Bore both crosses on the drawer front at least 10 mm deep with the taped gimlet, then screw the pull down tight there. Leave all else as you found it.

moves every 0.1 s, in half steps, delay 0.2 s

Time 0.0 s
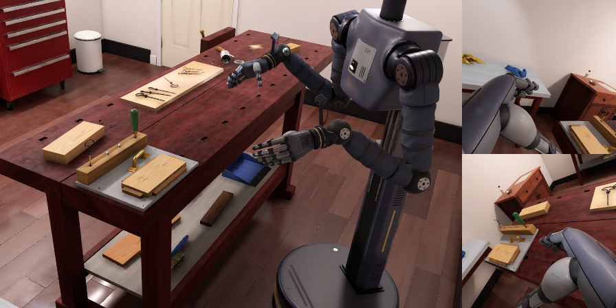C530 R524660664479541411404509527096t515488623i521606624m504606625r487607622l472604602e625684703 L534657538412542524537528589096t515512623i521394624m504394625r487393622l472396602e655686554

hold
R500496500 L500496500
R500484500e500484500 L500484500e500484500
R500468500e502466500 L500468500e502466500
R500454500e500456502 L500454500e500456500
R502446500e493456503 L502448500e495456497
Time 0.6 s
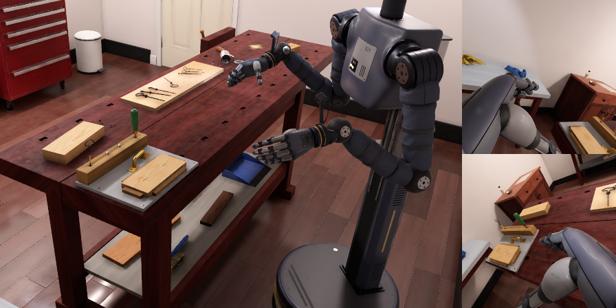C530 R524657664479541411404509527096t515488623i521606624m504606625r487607622l472604602e625683703 L534654538412542524537528589096t515512623i521394624m504394625r487393622l472396602e654685553

R500448500e493458503 L500448500e495458497
R500458500e498458500 L500456500e498458500
R500460500e500458500 L500460500e500458500
R500460500e500458500 L500460500e502458500
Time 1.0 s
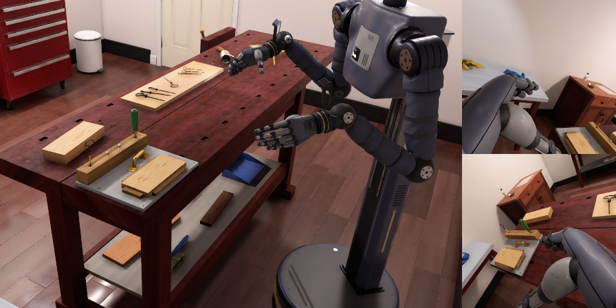C530 R524646664479541411404509527096t515488623i521606624m504606625r487607622l472604602e624673703 L534644538412542524537527589096t515512623i521394624m504394625r487393622l472396602e654675553

R500458500e500458500 L500458500e500458500
R500460500e502458499 L500460500e501458502
R500468500e507458496 L500468500e507458506
R500484500e509472496 L500484500e507470506
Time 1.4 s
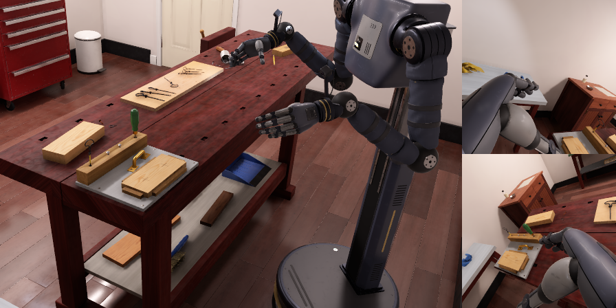C530 R524637664479541411404509527096t515488623i521606624m504606625r487607622l472604602e624664703 L534635538412542524537528589096t515512623i521394624m504394625r487393622l472396602e654666553

hold
hold
hold
hold
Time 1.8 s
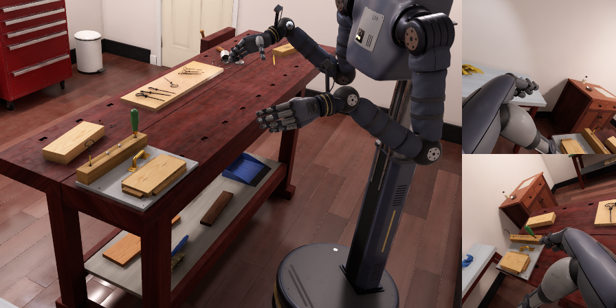C530 R524634664479541411404509527096t515488623i521606624m504606625r487607622l472604602e625658703 L534632538412542524537528589096t515512623i521394624m504394625r487393622l472396602e655660554

hold
B501500504
B504500513
B508500526
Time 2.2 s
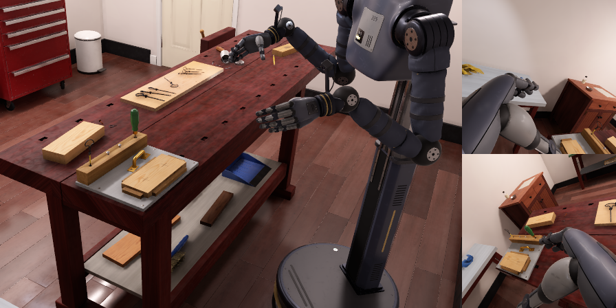C530 R524634664479541411404509527096t515488623i521606624m504606625r487607622l472604602e625658703 L534632538412542524537528589096t515512623i521394624m504394625r487393622l472396602e655660554

L499502498 B512500538
R495502495 L497502495 B516501549
B519501558
R499500496 L501500496 B521501564
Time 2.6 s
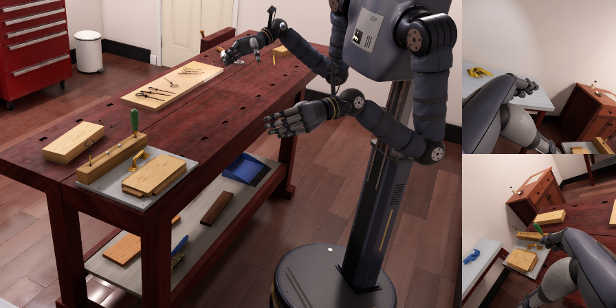C530 R518634653487541410402509518096t515488623i521606624m504606625r487607622l472604602e617658700 L538632528411542516529528592096t515512623i521394624m504394625r487393622l472396602e657660554

B523501570
B524502575
B525502578
B525502577
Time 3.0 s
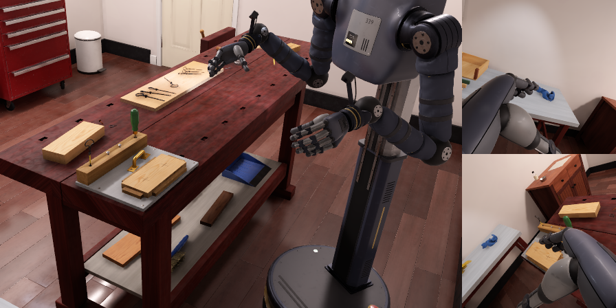C530 R506634623505541409400509498096t515488623i521606624m504606625r487607622l472604602e595658691 L551632506409542498511528596096t515512623i521394624m504394625r487393622l472396602e662660554

B525502575
B524502572
B522502566
B519501559
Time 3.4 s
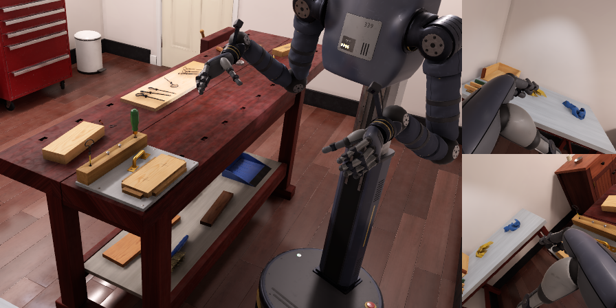C530 R501634587526541412403509475096t515488623i521606624m504606625r487607622l472604602e572658674 L572632484412542477488527595096t515512623i521394624m504394625r487393622l472396602e669660557

B516501550
B513501540
B509501529
R499498504 L500498502 B505501517
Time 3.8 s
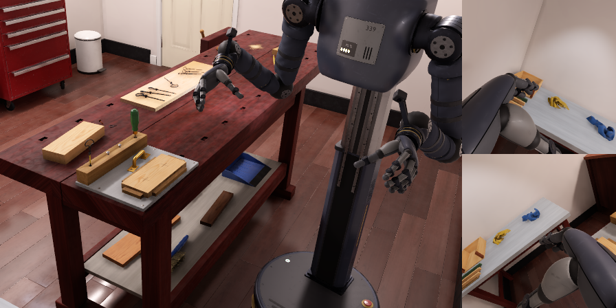C530 R502634561540541418409509459096t515488623i521606624m504606625r487607622l472604602e557658657 L590632471417542463472527592096t515512623i521394624m504394625r487393622l472396602e673660560

R499498506 L497498503 B503501507
B507501501
B515500499
B525500498
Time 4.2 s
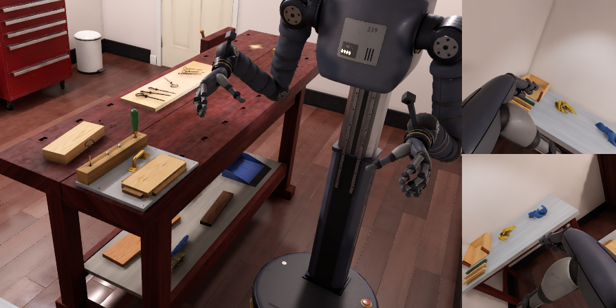C530 R503634555544541420411509455096t515488623i521606624m504606625r487607622l472604602e552658651 L595632468419542459468528591096t515512623i521394624m504394625r487393622l472396602e674660561

B534500497
B543500496
B550500496
B556500496
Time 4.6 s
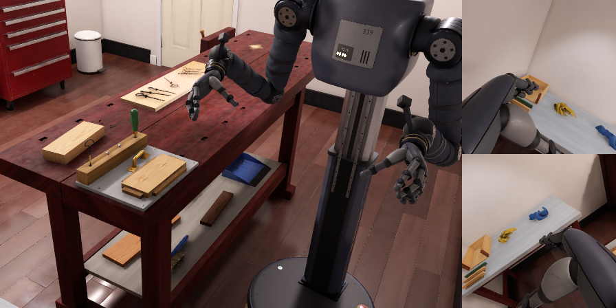C530 R497634545544541420411508455096t515488623i521606624m504606625r487607622l472604602e547658643 L588631459419542459468528591096t515512623i521394624m504394625r487393622l472396602e669660553

B561500496
B566500496
B569500497
B570500497
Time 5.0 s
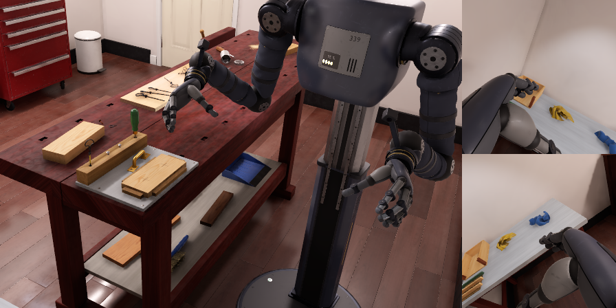C530 R483634525543541420411509456096t515488623i521606624m504606625r487607622l472604602e534658624 L573631438419541459469528591096t515512623i521394624m504394625r487393622l472396602e655660533

B569500496
B567500496
B565499496
B561499497
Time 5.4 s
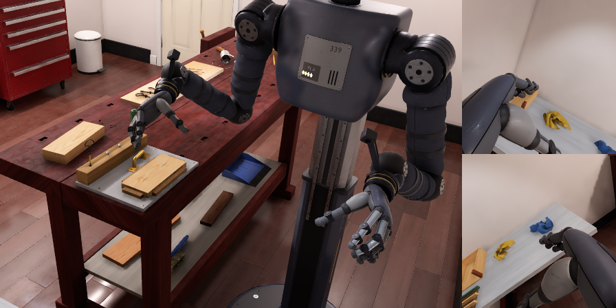C530 R465634500543541419410509457096t515488623i521606624m504606625r487607622l472604602e517658600 L555632413418542460470527591096t515512623i521394624m504394625r487393622l472396602e638660507

B555500499
B548500500
B541500498
B533500498
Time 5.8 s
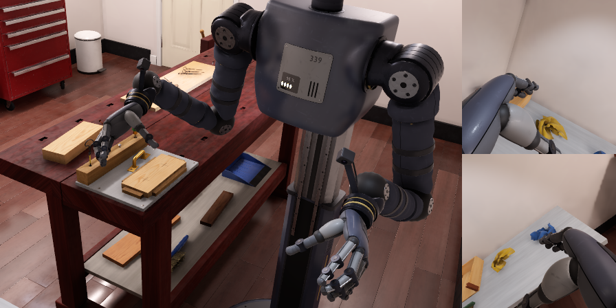C530 R450634480542541419410509457096t515488623i521606624m504606625r487607622l472604602e503658578 L539632392418542461470527591096t515512623i521394624m504394625r487393622l472396602e622660485

B523500499
B513500499
hold
B501500497
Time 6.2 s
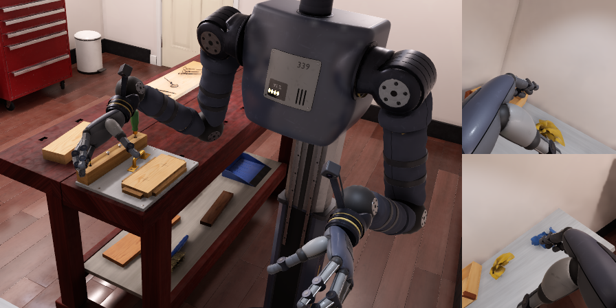C530 R442634470542541419410509458096t515488623i521606624m504606625r487607622l472604602e494658566 L531632381418542461471527592096t515512623i521394624m504394625r487393622l472396602e614660473

B500500490
B500500482
L497502497 B500500474
R498502500 B500500467
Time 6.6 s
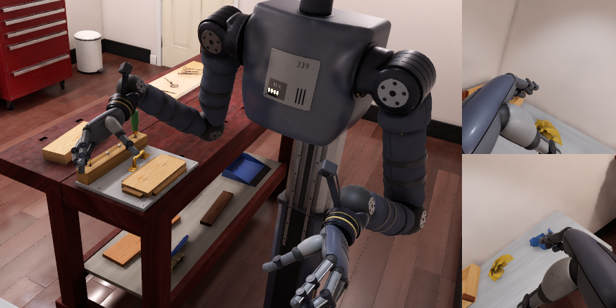C530 R441634473540541418409508460096t515488623i521606624m504606625r487607622l472604602e494658566 L528631382417541463473528592096t515512623i521394624m504394625r487393622l472396602e612660471

L498500501 B500500459
B500500453
L500498502 B500500447
R500500502 B500500442
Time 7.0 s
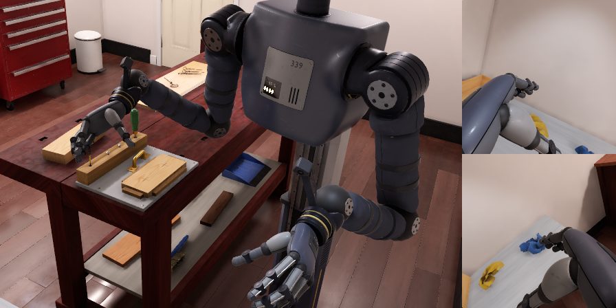C530 R437634486531541414405509470096t515488623i521606624m504606625r487607622l472604602e499658572 L513632386413542472483528595096t515512623i521394624m504394625r487393622l472396602e607660466

B500500436
B500500431
R500500502 L500500502 B500500427
B500500424
